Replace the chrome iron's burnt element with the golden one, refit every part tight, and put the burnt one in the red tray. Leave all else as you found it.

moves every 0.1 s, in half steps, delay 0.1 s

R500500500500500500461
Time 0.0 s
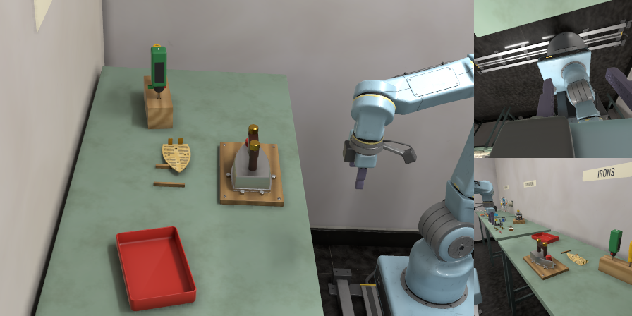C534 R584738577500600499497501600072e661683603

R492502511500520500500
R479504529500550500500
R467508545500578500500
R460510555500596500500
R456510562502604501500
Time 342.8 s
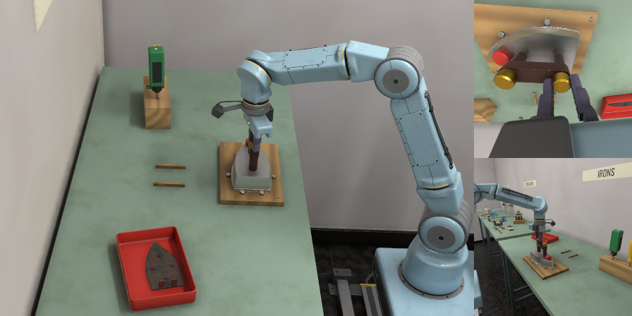C534 R530760647500600499510499400023e606692623

R513498499503604500500
R511500498503602500500
R510500497503580500500e500496473
R507500497503548500500e492500460
R506500499503526500500e485502452
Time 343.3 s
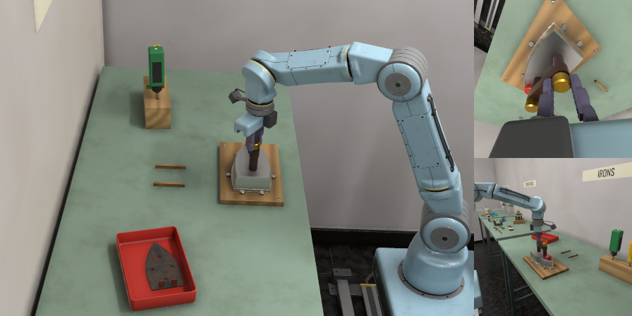C534 R532760647500600499439500421023e606691619

R504500498501522498500e482504453
R504500498501520498500
R503500500501520498500
R503498500501518498500e479512453
R503498500503510500500
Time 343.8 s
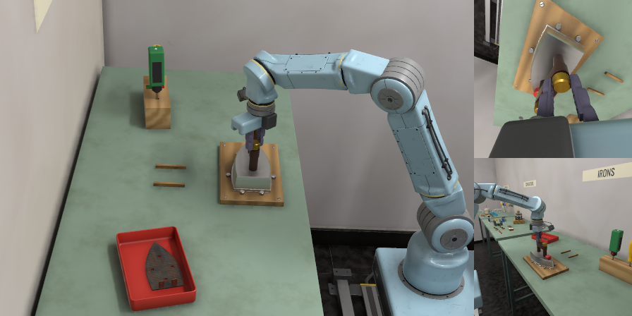C534 R532760646500600499423500437023e601693605

hold
hold
R502498501500500500510
R502498501500500500507
hold
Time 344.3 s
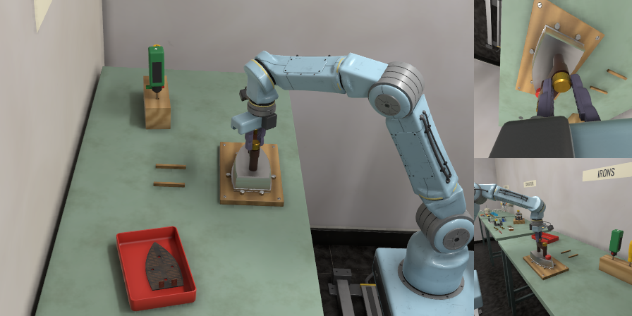C534 R533760646500600500421500438029e601693604

hold
hold
R499500502501480498500e491504491
R498500506500452500500
R494502508498426499500
R491500509498408499500
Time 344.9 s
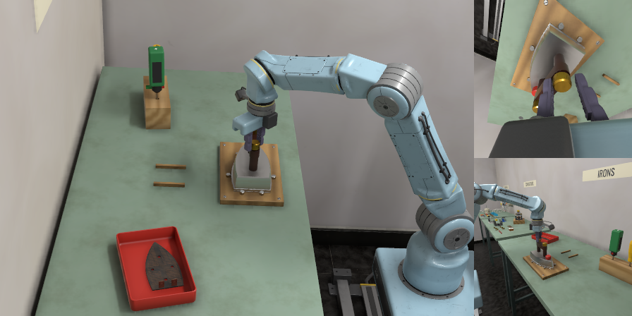C534 R532760647500600500439500421031e600694605

R488500503498398499500
R489500502500396500500
R487500501500394500500
R485500497498392499500
R487500493498392499500
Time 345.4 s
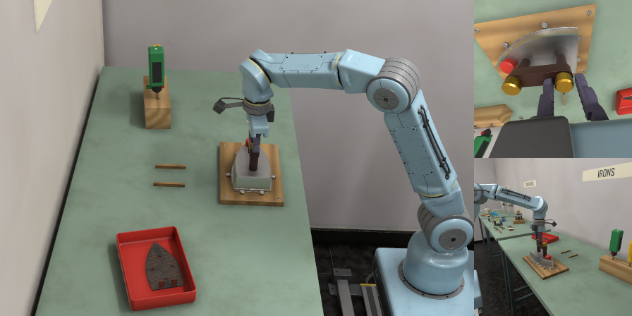C534 R529760648500600500532500405031e600694611

R489500492498390499500
R493500490498390499500
R494502488498390499500
R495500487500390500500
R499500487500390500500
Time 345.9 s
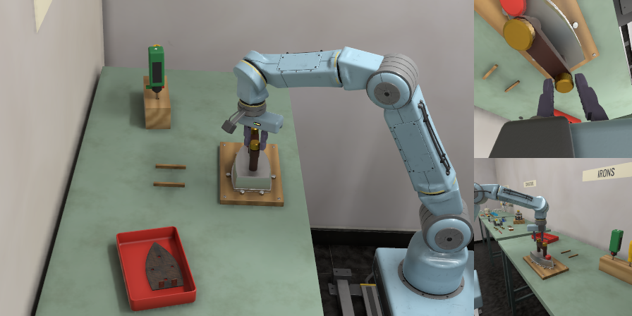C534 R527760645500600500598500480031e601693616

R502500487498390499500
R504500488498392499500
R507500487498394499500
R510500490500396500500
R510500493500394500500
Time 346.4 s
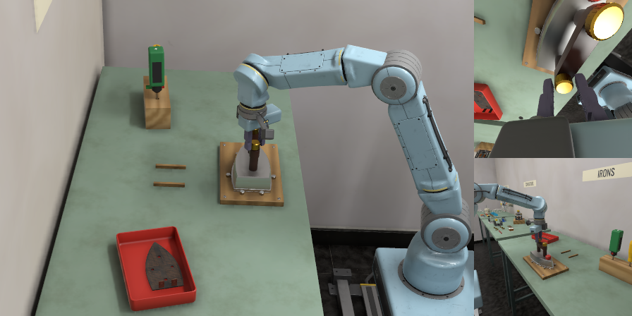C534 R527760642501600500575500566031e603693618

R512500497498396499500
R513500499498398499500
R513500499500400500500
R512500501500400500500
R512500504500400500500
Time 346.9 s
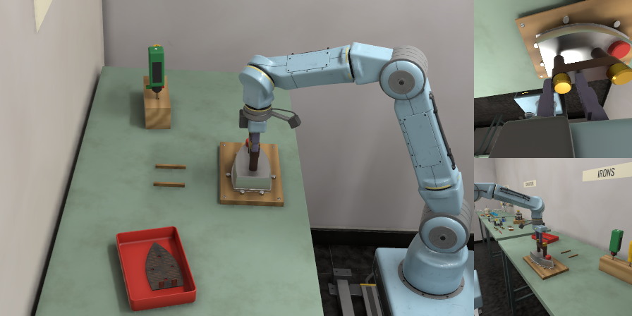C534 R531760641500600500476500597031e608691622

R511500505498398499500
R510500507498398499500
R507500510498402499500
R506500512500408500500
R502500511500410500500
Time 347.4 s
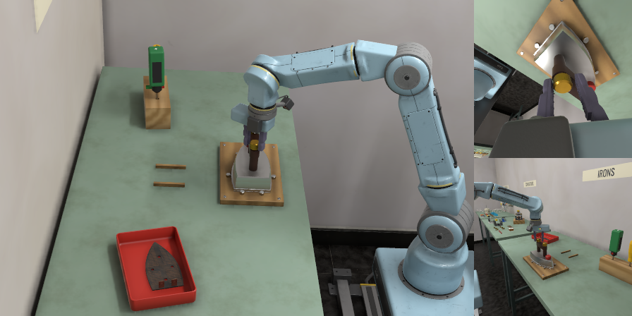C534 R533760643501600500411501545031e610690624

R501500513498406499500e505504523
R499500512498404499500e503504527
R498500513498400499500
R493500510498398499500
R493500510498412499500
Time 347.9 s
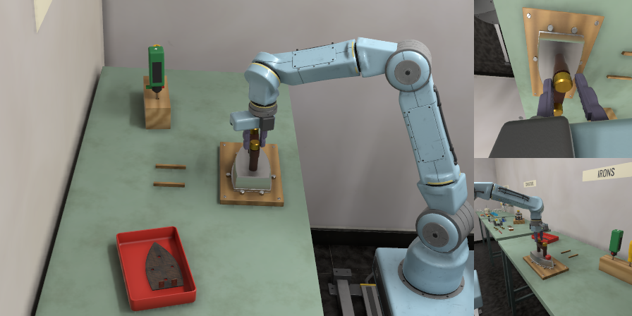C534 R534760646501600500409501458031e611691630

R495500504500440500500e503510537
R497502500500464500500e508516557
R496502502498476499500e508520567
R496500499498478499500e505526572
R496500499500476500469e504534577
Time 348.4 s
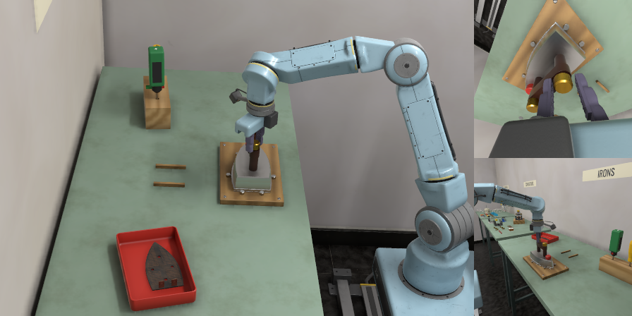C534 R532760647501600500443501418031e612695642

R497498500499482502500e502528558
hold
hold
hold
hold
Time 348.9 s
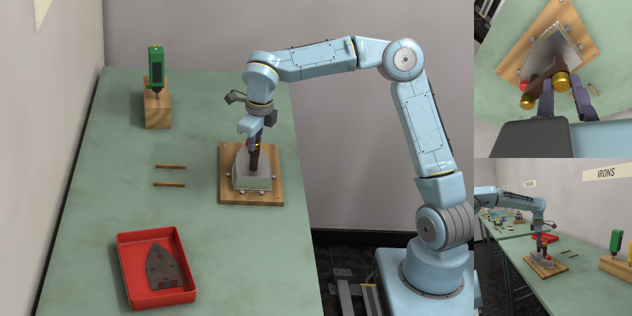C534 R532760647500600500454500411024e612700654

hold
R501500498500518500500
R505500496502546501500
R505500494502572501500
R506500492502590501500e505488476
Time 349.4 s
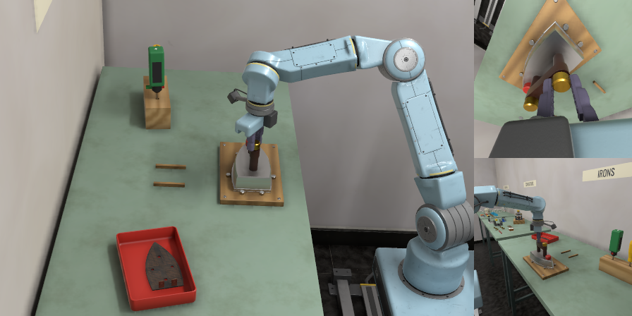C534 R532760647500600500440500420023e613699652

R505500489502598501500e503488475
R504500488502600501500
R499500487502600501500
R498500486500602500500
R495500487500602500500
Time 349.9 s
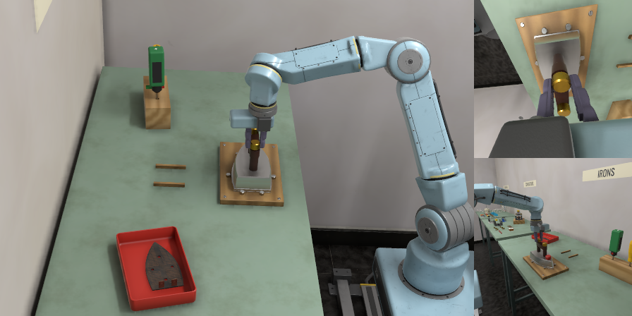C534 R533760644500600500400500508023e614695643

R494500488502600501500
R491500489502600501500
R490500490502602501500e490498483
R487500493502600501500
R486500495502602501500
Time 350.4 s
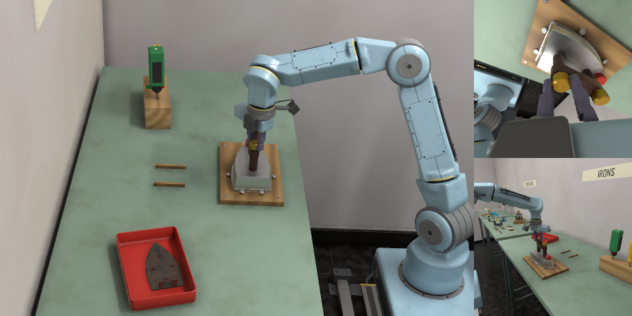C534 R533760642501600500441501581023e612693638

R485500497502604501500
R486500499503604500500
R485500504503604500500
R485500507504606501500
R487500508504606501500e489502492
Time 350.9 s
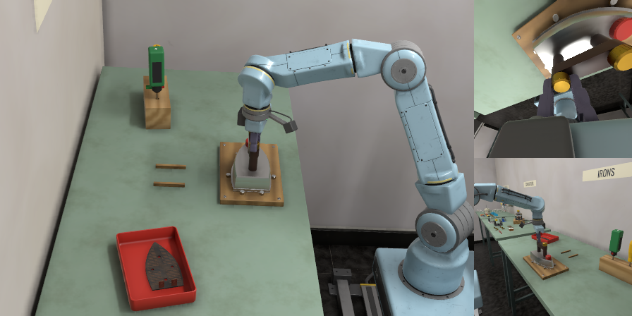C534 R529760641501600499544501590023e608693632

R490500510504606501500
R493500513503606500500
R495500514503606500500
R497500515503604500500
R501500516503604500500
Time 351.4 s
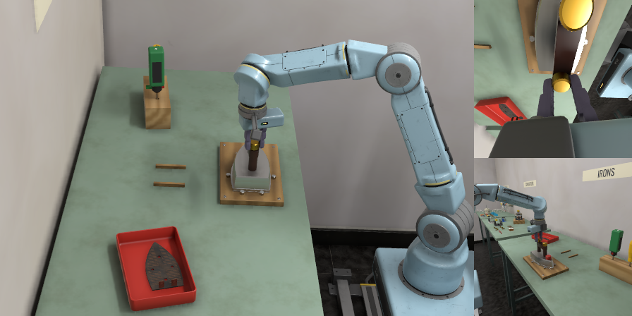C534 R527760643500600499598500521023e606693630

R504500515503606500500
R507500515503606500500
R508500513502606501500e501498491
R509500511502606501500e503496492
R513500509503606500500e504496488
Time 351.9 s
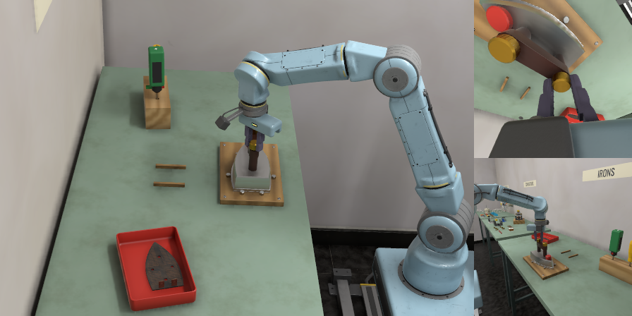C534 R528760646500600499563499422023e605693626

R513500507503606500500
R514500505503606500500
R513500502503604500500
R513500499503602500500
R512500497503592500500
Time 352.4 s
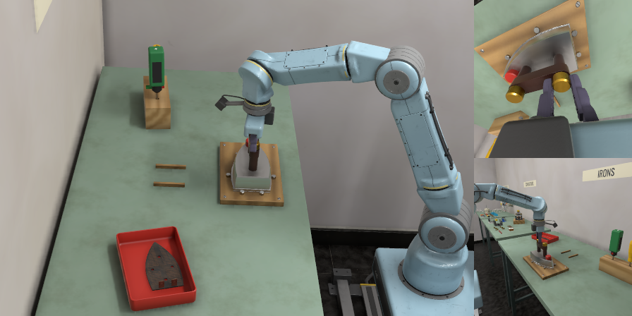C534 R530761647501600499479499402023e606692622

R510500497503562500500e496496468
R506500499503534500500e487500453
R504500498503524500500e482504450
R504500498501522498500
R504500498501522498500
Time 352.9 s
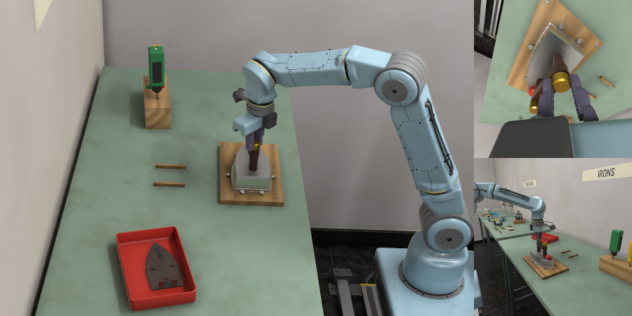C534 R532761647500600499432499427023e604692613

R504500498501520498500e477512449
R504498498501514498500
hold
hold
R500498500501498498510
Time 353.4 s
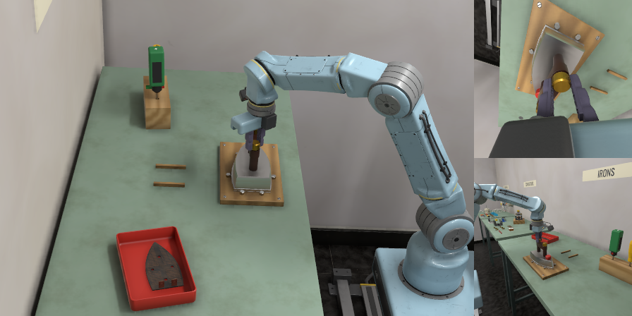C534 R532761646500600499421500438023e601694605

R500498500501498498507
hold
hold
R500500500500490500500e494502491
R499500504500462500500e491504491
